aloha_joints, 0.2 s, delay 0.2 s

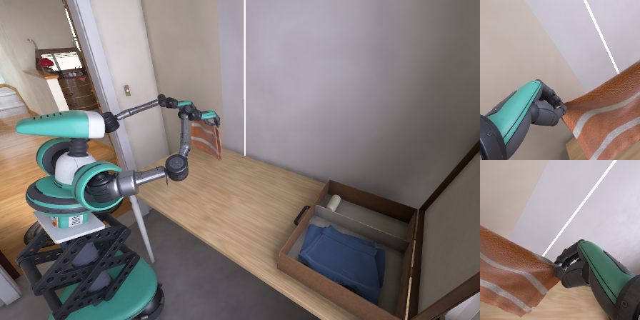R joints 110 35 -61 80 34 -78 53, 769 -216 285, 46 -7 -89, 85 -26 46, 0, tips 18 44 122, 22 61 127, 3 58 126, -13 51 122, -27 52 109. L joints 126 12 -89 45 75 -43 29, 832 26 283, 43 -17 -88, -86 21 -46, 0, tips 20 -48 121, 16 -62 126, 4 -53 124, -12 -51 122, -28 -53 110. Torso joints 99. Base. Camera -156 -1104 785, 69 52 -50, 60 -80 -1
[2.207, 0.208, -1.559, 0.793, 1.314, -0.756, 0.513, 0.00, 0.020, -0.048, 0.121, 0.016, -0.062, 0.126, 0.004, -0.053, 0.124, -0.012, -0.051, 0.122, -0.028, -0.053, 0.110, 1.923, 0.611, -1.064, 1.398, 0.589, -1.354, 0.918, 0.00, 0.018, 0.044, 0.122, 0.022, 0.061, 0.127, 0.003, 0.058, 0.126, -0.013, 0.051, 0.122, -0.027, 0.052, 0.109, 0.099, 0.000, 0.000, 0.000]

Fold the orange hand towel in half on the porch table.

[2.209, 0.353, -1.643, 1.069, 1.198, -0.725, 0.734, 0.00, 0.020, -0.072, 0.108, 0.020, -0.038, 0.117, 0.004, -0.047, 0.121, -0.012, -0.050, 0.122, -0.028, -0.053, 0.110, 1.844, 0.684, -1.066, 1.565, 0.553, -1.383, 1.004, 0.00, 0.019, 0.071, 0.107, 0.019, 0.037, 0.117, 0.004, 0.048, 0.121, -0.013, 0.051, 0.122, -0.027, 0.052, 0.109, 0.098, 0.000, 0.000, 0.000]
